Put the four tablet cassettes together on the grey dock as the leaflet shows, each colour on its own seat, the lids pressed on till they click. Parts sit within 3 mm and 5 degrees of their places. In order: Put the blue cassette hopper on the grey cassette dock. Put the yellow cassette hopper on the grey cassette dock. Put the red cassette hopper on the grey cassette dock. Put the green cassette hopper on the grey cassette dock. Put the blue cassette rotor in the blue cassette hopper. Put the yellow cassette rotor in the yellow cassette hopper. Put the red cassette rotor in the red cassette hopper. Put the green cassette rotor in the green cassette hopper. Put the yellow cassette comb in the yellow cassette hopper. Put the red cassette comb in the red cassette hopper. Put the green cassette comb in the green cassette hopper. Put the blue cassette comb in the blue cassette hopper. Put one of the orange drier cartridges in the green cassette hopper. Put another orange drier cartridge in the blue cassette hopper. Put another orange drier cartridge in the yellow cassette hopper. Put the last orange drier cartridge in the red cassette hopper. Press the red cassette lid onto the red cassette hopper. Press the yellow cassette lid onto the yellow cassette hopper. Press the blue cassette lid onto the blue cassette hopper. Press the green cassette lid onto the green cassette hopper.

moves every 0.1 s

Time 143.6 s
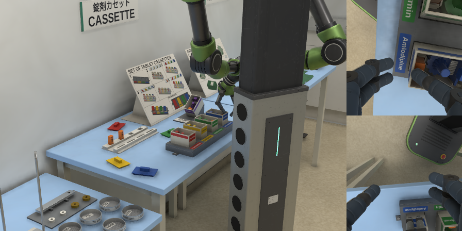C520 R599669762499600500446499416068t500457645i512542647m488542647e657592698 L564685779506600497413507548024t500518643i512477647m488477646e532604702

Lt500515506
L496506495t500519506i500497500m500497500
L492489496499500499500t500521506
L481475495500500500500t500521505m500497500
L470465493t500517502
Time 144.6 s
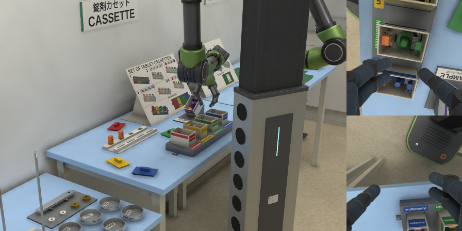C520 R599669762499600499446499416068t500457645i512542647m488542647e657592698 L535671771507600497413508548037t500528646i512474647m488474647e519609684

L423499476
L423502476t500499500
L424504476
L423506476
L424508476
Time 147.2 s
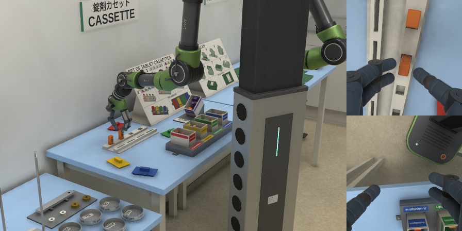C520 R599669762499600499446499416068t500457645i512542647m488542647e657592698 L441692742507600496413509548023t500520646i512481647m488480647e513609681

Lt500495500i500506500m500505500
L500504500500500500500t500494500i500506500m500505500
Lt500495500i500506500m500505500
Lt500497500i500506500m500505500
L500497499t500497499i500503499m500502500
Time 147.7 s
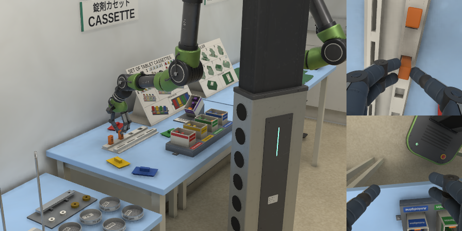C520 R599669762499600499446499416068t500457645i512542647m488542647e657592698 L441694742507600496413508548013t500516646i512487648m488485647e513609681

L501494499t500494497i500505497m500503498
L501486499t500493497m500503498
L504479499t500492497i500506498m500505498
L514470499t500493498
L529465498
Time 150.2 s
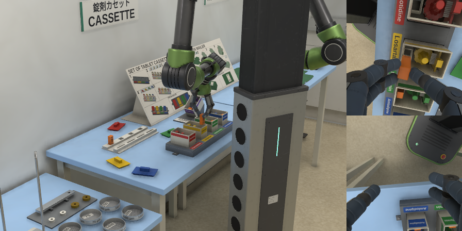C520 R599669762499600499446499416068t500457645i512542647m488542647e657592698 L532672739507600496412508547012t500515646i512487647m488485647e506606655

hold
hold
L500502500499496500500
L500505501499493500500
L500513501
L500520500
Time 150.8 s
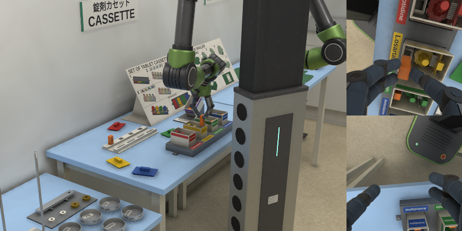C520 R599669762499600499446499416068t500457645i512542647m488542647e657592698 L532675739507600496410509542012t500515646i512487647m488485647e507606657

L500523500500499500500
L500520499
L500515500i500507497
L500511499
L500507500
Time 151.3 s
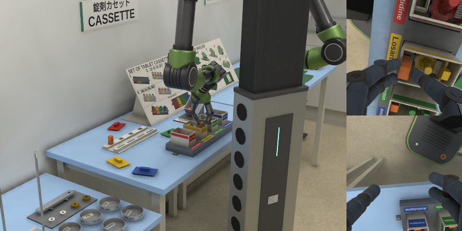C520 R599669762499600499446499416068t500457645i512542647m488542647e657592698 L532682739507600496409509542011t500515646i512487647m488485647e507606658

hold
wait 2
L500500500t500497499i500503499m500503499
L500499500t500501500i500500501m500501500
L500498500t500502500i500499500m500498500
L501497500t500503500i500497500m500497500
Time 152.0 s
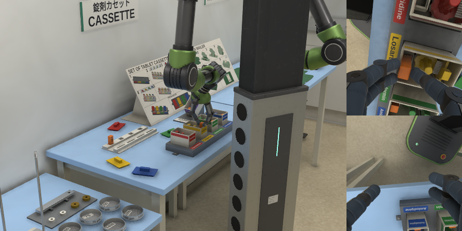C520 R599669762499600499446499416068t500457645i512542647m488542647e657592698 L532682739507600496409509542015t500517646i512486648m488484647e507607658

L501489499t500503500i500496499m500496500
L503482498t500507500i500491500m500492500
L510483494i500492500m500495500
L517491490
L516501491
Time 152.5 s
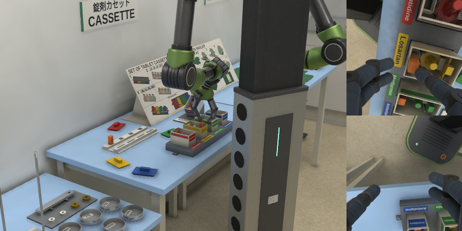C520 R599669762499600499446499416068t500457645i512542647m488542647e657592698 L536677737507600496409508542029t500524646i512477647m488477647e506606658

L509509495
L503517498
L500523500
L500528499t500501500
L500531499
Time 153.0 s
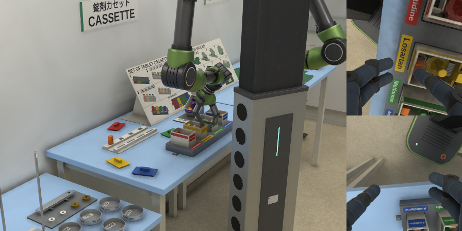C520 R599669762499600499446499416068t500457645i512542647m488542647e657592698 L537684737506600496409507542028t500523645i512477647m488477647e506607660

L501525499
Lt500503502
Lt500507504
Lt500509505
Lt500511506
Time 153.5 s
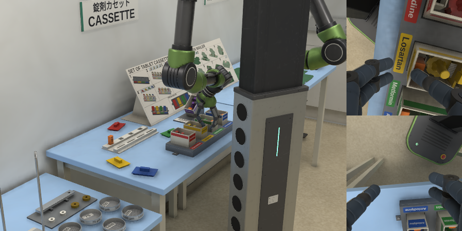C520 R599669762499600499446499416068t500457645i512542647m488542647e657592698 L537685737505600498409506542023t500518642i512477647m488477647e506607661

Lt500512506
Lt500514507
Lt500515507
Lt500516507
Lt500517507
Lt500518506
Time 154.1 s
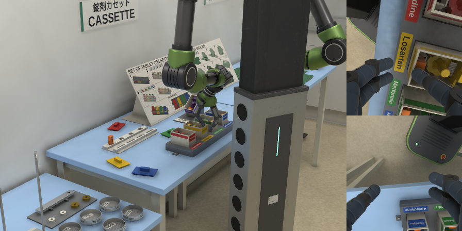C520 R599669762499600500446499416068t500457645i512542647m488542647e657592698 L538685738505600498409506542025t500519644i512477647m488477647e506607661

Lt500519506
Lt500520505
Lt500520505
Lt500520505
Lt500520505
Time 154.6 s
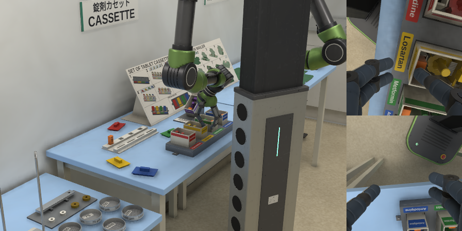C520 R600669761499600500446499416068t500457645i512542647m488542647e657592698 L538684737505600498409505542028t500522645i512477647m488477647e506607661

hold
Lt500520504
hold
hold
L495503498498500498500t500521503i500498500m500497500
L492489499499500498500t500521503
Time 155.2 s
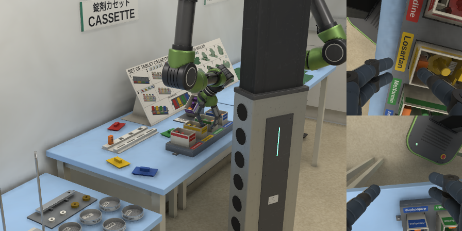C520 R600669762499600500446499416068t500457645i512542647m488542647e657592698 L538684737504600498409505542038t500531648i512476647m488476647e506607661

L478481498t500520502m500497500
L463477499500499498500t500498499
L447481496500497499500t500486497i500499499
L436487494500497500500t500484497
L430493493500496500500
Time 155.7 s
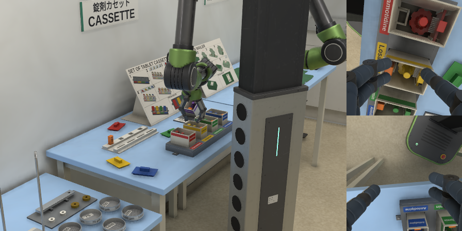C520 R599669762499600499446499416068t500457645i512542647m488542647e657592698 L519677736507600497408507539039t500530646i512474646m488474647e508605650

L427497493500496500500t500495499
L426500494500496500500
L425502494500497501500
L425504494500497501500
L425505494500497501500
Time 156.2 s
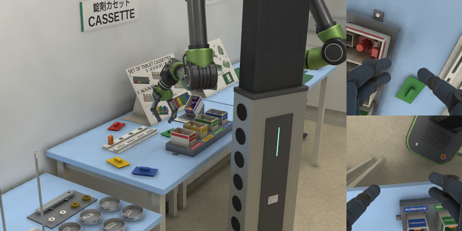C520 R599669762499600499446499416068t500457645i512542647m488542647e657592698 L488677733508600497406508534036t500527646i512474646m488474647e525604647

L425507493500496501500
L425507493500496501500
L425509493500496501500
L425510494499497501500
L426512494499497501500
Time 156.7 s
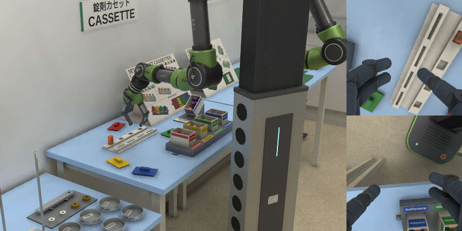C520 R599669762499600499446499416068t500457645i512542647m488542647e657592698 L457681731509600498405509529036t500527646i512474646m488474647e529607664

L428514494499497500500
L435515494500497500500
L446515495
L462514496500498501500
L477512498
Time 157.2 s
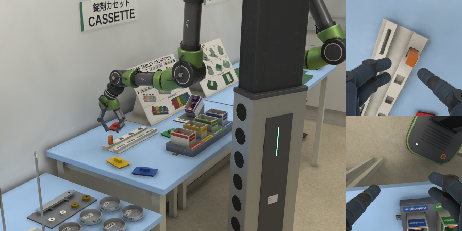C520 R599669762499600499446499416068t500457645i512542647m488542647e657592698 L434686729509600498404510526036t500527646i512474646m488474647e516609678

hold
L496503500
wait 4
L501500499
hold
L501500500
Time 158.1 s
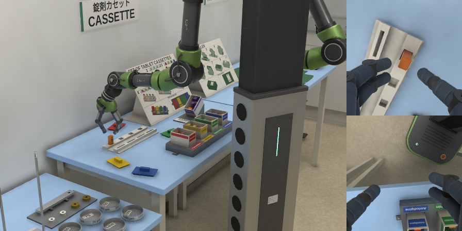C520 R599669762499600499446499416068t500457645i512542647m488542647e657592698 L432688729508600498404509525036t500527646i512474646m488474647e513609680

L501500500
hold
hold
L501505499500499500500t500495500i500504500m500505500
L501511498
L500515498t500495500i500504500m500506500
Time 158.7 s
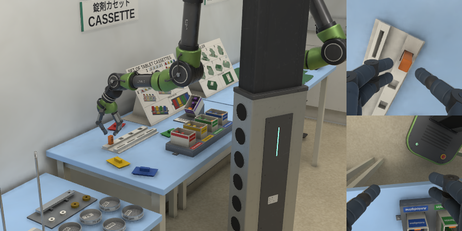C520 R599669762499600499446499416068t500457645i512542647m488542647e657592698 L432691729509600498403509525029t500523646i512477646m488478647e513609680

L500514499t500495500i500504500m500506500
L500509500t500495500i500504500m500506500
L500504500t500495500i500504500m500506500
Lt500495500i500504500m500506500
Lt500495500i500504501m500506500
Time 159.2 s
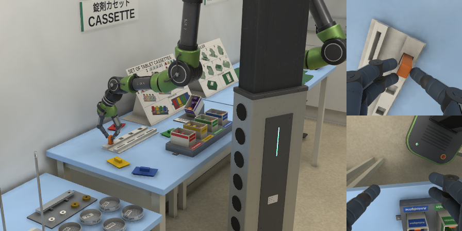C520 R599669762499600499446499416068t500457645i512542647m488542647e657592698 L432694728509600498403509525015t500516646i512482646m488486647e512609681

L500497499t500495500i500504501m500506500
L501493499t500495500i500505500m500506500
L502486499t500495500i500506500m500506500
L506479499t500498499i500502499m500501499
L519473498t500495498i500505498m500502498
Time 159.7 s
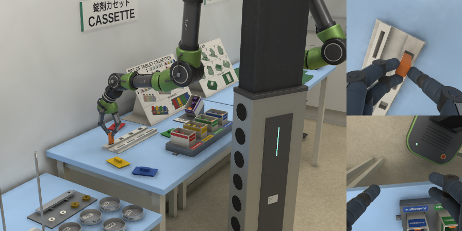C520 R599669762499600499446499416068t500457645i512542647m488542647e657592698 L433689728508600498403509524007t500513646i512485648m488492647e514609680

L536470495t500494497i500506497m500503498
L554471493
L567474492i500507498
L574477491t500494498
L576480490500499499500
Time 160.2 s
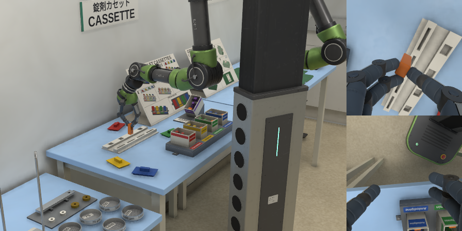C520 R599669762499600499446499416068t500457645i512542647m488542647e657592698 L457678726508600498403508524006t500512645i512485647m488493646e529607666

L577483490
L577485490
L577487491
L577489491
L575492491
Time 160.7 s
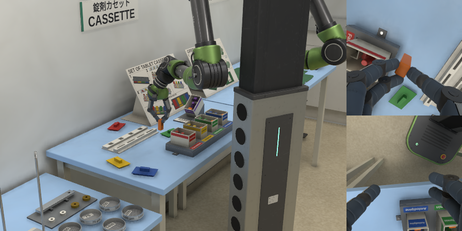C520 R599669762499600499446499416068t500457645i512542647m488542647e657592698 L490671722508600498403508524006t500511645i512485647m488493646e532600641

L571494491
L565497492
L560499493
L548503494
L534506496
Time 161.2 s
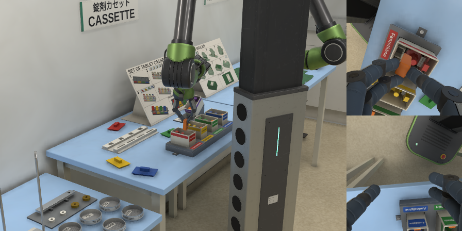C520 R599669762499600499446499416068t500457645i512542647m488542647e657592698 L515670719508600498403508524006t500511645i512485647m488493646e506597633

L520507498
hold
hold
hold
hold
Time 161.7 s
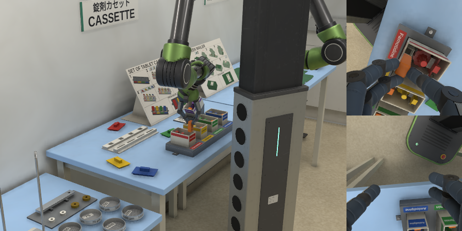C520 R599669762499600499446499416068t500457645i512542647m488542647e657592698 L518672718509600498403509524006t500511645i512485647m488493646e501598636

L499502502497497499500
L498506504494495498500
L498514504494495498500
L499521502i500508497m500501500
L499522501
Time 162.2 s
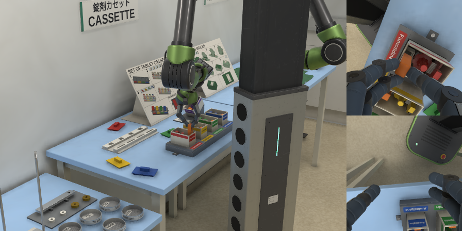C520 R599669762499600499446499416068t500457645i512542647m488542647e657592698 L518677719511599492402512518006t500511645i512485647m488492646e506600639

L500520500
L500516500
L500512499
L500507500
hold
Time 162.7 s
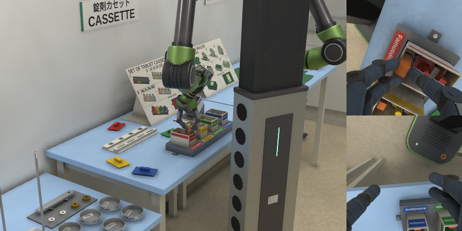C520 R599669762499600499446499416068t500457645i512542647m488542647e657592698 L518682719511599492402512518005t500511645i512485647m488492646e506601641

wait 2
L500500500t500497499i500504499m500501500
L500499500t500499500i500500501m500499500
Lt500502500i500499500m500498500
L500497500t500503500i500497500m500497500
L501489500t500504500i500497499m500496500
L504481499t500508500i500493499m500489500
L513482495t500510500i500492499m500487500
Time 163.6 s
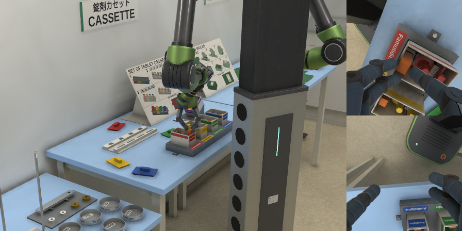C520 R599669762499600499446499416068t500457645i512542647m488542647e657592698 L518679719511599492402512518015t500516646i512481647m488487647e506601640

L521490491i500496500m500490500
L518501492i500499500
L510509496
L503517499
L501523500
